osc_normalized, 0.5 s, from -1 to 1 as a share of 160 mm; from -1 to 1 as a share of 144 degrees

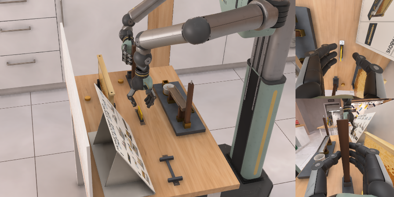R 508 -225 161, 5 100 -7, 100 -5 1, 14, tips 0 -16 143, 23 16 146, 0 16 146, -23 16 146. L 554 102 132, 0 0 -100, 100 0 0, 40, tips 0 30 145, 23 -28 146, 0 -28 146, -23 -28 146. Base. Camera 961 1574 1266, -23 -78 -59, -96 26 3

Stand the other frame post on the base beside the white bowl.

[0.000, 0.002, 0.157, 0.000, 0.000, 0.000, 1.00, 0.000, 0.001, 0.007, 0.000, 0.000, 0.000, 0.000, 0.000, 0.000, 0.000, 0.000, 0.000, 0.000, 0.000, 0.000, 0.000, 0.000, 0.000, 0.36, 0.000, 0.000, 0.000, 0.000, 0.000, 0.000, 0.000, 0.000, 0.000, 0.000, 0.000, 0.000, 0.000, 0.000, 0.000]
